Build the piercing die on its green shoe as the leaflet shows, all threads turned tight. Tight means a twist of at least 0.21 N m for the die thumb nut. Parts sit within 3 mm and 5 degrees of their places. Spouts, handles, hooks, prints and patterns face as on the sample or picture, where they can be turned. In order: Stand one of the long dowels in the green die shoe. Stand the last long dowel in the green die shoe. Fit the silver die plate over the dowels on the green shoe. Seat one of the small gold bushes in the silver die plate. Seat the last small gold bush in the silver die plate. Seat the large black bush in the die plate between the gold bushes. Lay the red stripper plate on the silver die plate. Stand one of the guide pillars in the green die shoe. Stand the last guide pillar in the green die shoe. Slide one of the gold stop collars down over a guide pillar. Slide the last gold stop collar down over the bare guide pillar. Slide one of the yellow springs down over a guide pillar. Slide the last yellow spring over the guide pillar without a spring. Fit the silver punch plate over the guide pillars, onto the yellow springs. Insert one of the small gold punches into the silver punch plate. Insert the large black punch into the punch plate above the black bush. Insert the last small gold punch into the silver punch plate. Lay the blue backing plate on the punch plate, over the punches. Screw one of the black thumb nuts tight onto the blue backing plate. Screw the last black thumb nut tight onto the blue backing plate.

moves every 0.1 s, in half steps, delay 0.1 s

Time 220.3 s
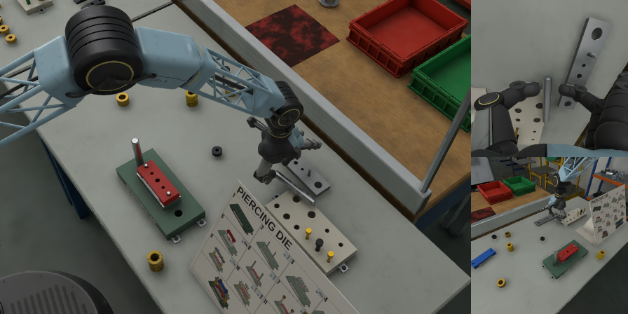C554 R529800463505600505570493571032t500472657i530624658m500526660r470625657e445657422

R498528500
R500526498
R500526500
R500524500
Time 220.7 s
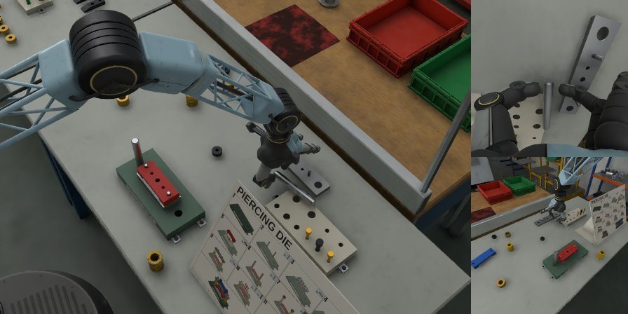C554 R529805462506600506570492571032t500472657i530623658m500526660r470625657e446660422

R500518500
R500512500
hold
hold
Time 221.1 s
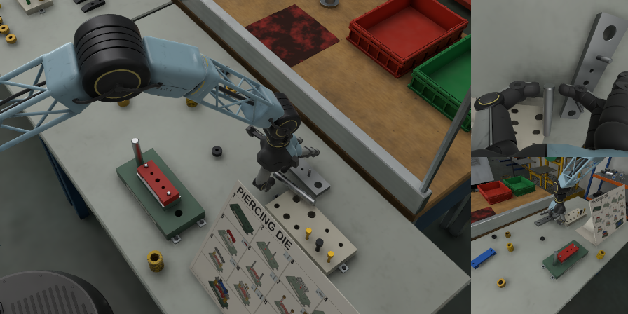C554 R529808462506600506570492571032t500472657i530623658m500526660r470625657e447662422

hold
Rt500504500m500497500
Rt500506500m500495500
hold
Rm500495500
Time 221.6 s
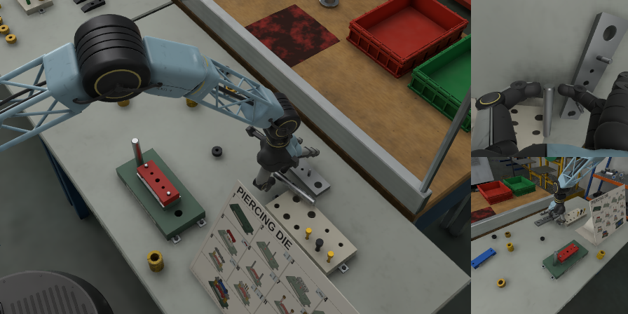C554 R529808463506600506570491571027t500474657i530623658m500524660r470625657e447662422

Rt500502500m500495500
Rt500502500m500495500
Rt500503500m500495500
Rt500500499m500498499
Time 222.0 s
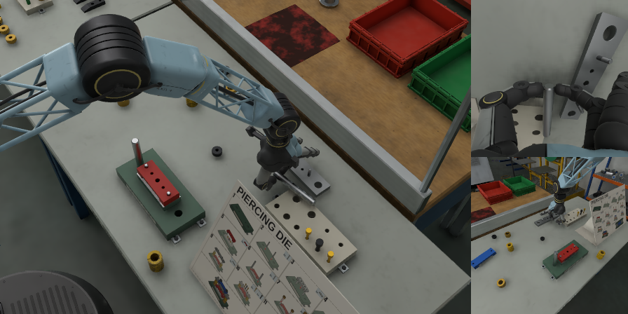C554 R529808463506600506570491571018t500477658i530623658m500518660r470625657e447662422

Rt500503498i500498501m500494496r500495504
Rt500506496i500495505m500489493r500493506
Rt500508496i500492507m500487493r500493506
Rt500509496i500492506m500487494r500492506
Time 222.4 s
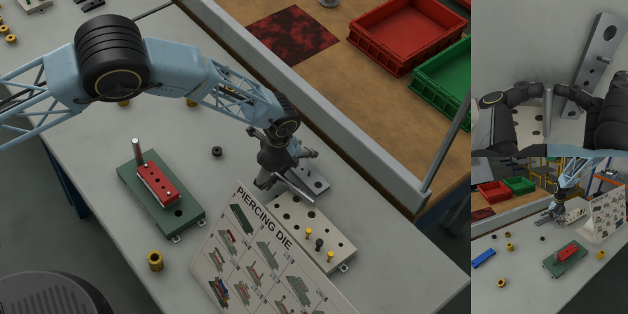C554 R529809463506600506570492571015t500478657i530619662m500516659r470620661e447662422

Ri500492506r500492506
Ri500493505r500492505
Ri500494504r500492505
Rr500492505
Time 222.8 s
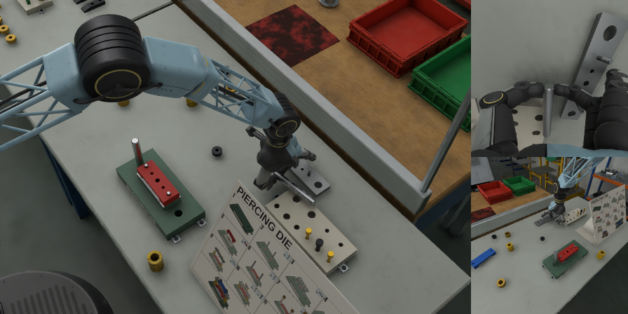C554 R529809463506600506570491571014t500479657i530610669m500516659r470610668e447662422

Ri500497502r500492505
Ri500497502r500492505
R498496500r500491504
R496494500
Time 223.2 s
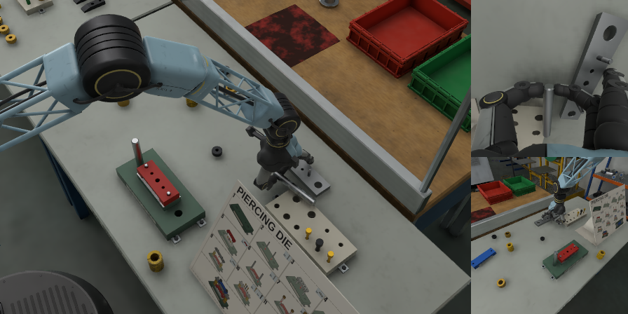C554 R529809463506600506570491571014t500479657i530606672m500516659r470601674e447662422

R490490501
R486488505i500500499r500498501
R483490507
R483492507i500499500
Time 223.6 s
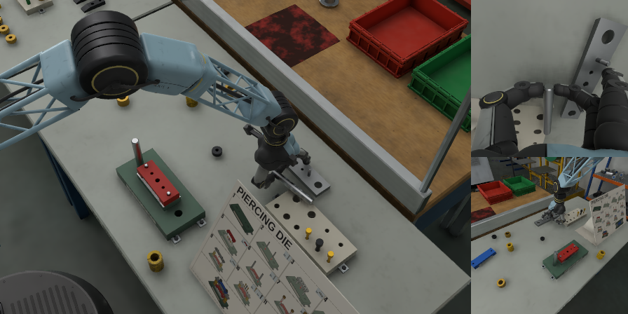C554 R527807463506600506570491571014t500479657i530604672m500516659r470595676e446660422

R488496503i500495503
R492496501i500493503
hold
hold
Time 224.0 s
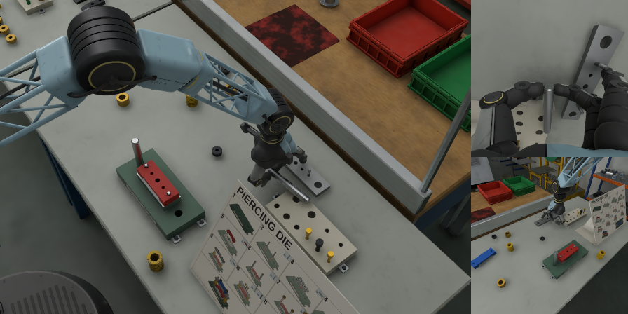C554 R525806464506600506570491571014t500479657i530602673m500516659r470594676e445658423

Ri500493503
hold
hold
R500494498
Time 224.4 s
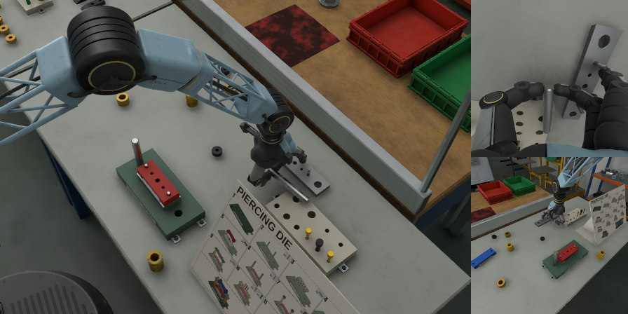C554 R525806464506600506570491571014t500479657i530598674m500516659r470594676e445658423

R500488498
R502476496
R504468494
R509458491
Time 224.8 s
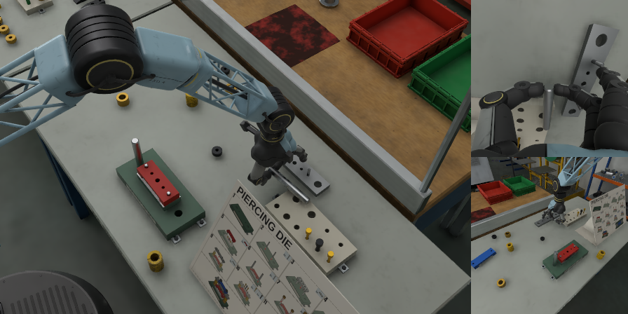C554 R526803463506600506570491571014t500479657i530595676m500516659r470594676e445657422

R513452487
R520444482
R524440476
R531442470
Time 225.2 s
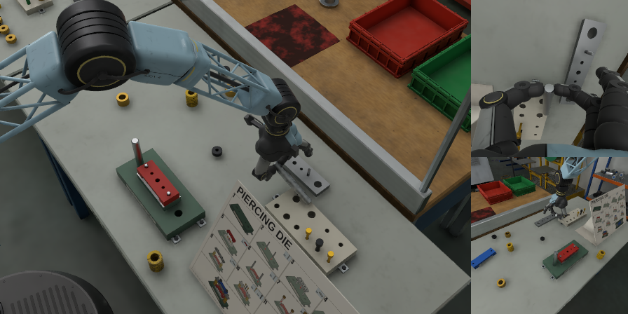C554 R528794461506600506570491571014t500479657i530595676m500516659r470594676e443653420

R535444465
R541450461
R544456457
R546466454
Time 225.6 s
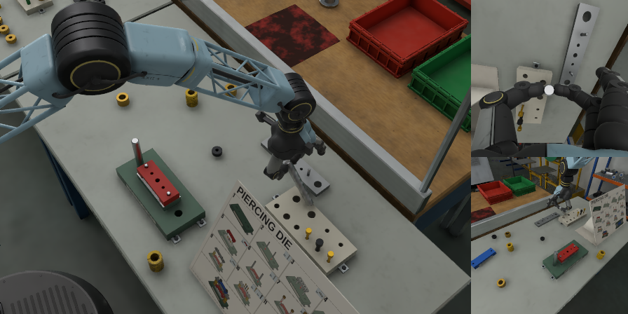C554 R536783453506600506570491571014t500479657i530595676m500516659r470594676e442650415

R546474454
R544482456
R539486461
R533494469498500500500
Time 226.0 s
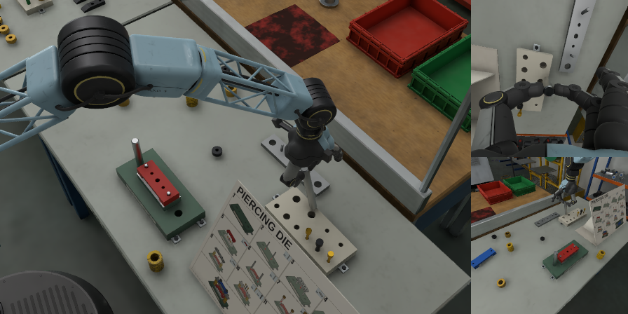C554 R545779445505600507570491571014t500479657i530595676m500516659r470594676e444653410

R526498474
R520500482
R511500487
R504498494
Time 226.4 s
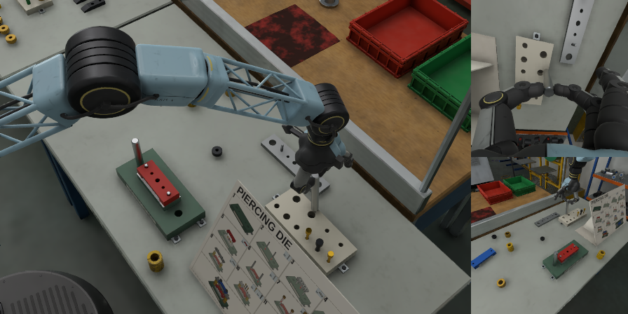C554 R550778440505600506570492571014t500479657i530595676m500516659r470594676e447656408

R500494498
R500488500
R500484500
R500484500
